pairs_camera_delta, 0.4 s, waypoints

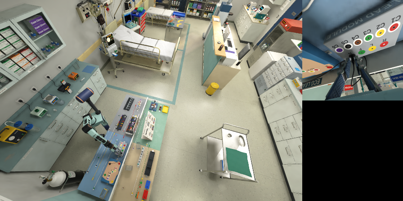R -478 804 1645, 51 70 49, 47 -71 52, 19. Base. Camera 2764, 5 -54 -84

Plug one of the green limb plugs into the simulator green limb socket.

position x=-7 y=-14 z=-13 rotation rx=-0.1 ry=+0.5 rz=+0.8
